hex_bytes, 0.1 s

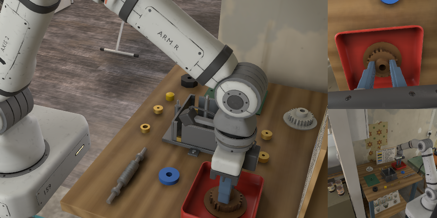R 121 513 478, 0 100 0, 38 0 92, 27. Base. Camera 1412, 0 56 83, 100 0 0

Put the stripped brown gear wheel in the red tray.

8008008008008008009A3800800800
